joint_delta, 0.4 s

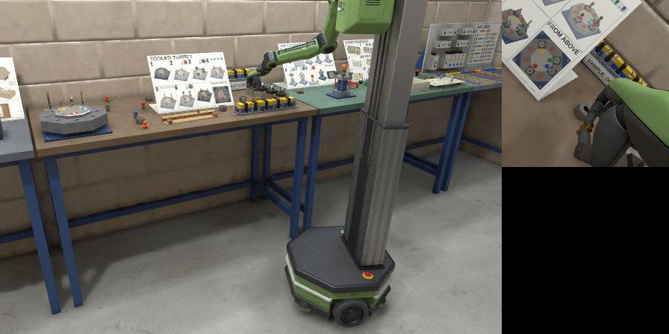R joints -10 42 84 -56 67, 391 -541 943, 0 -14 -99, 58 -81 11, 3, tips 18 34 106, 18 58 108, 7 45 63, -10 43 56. Torso joints 928. Base. Camera 665 1628 1472, -11 -91 -41, -99 11 3

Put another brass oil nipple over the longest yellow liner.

R468530556497496497t502518489i504483489m500500500r500500500
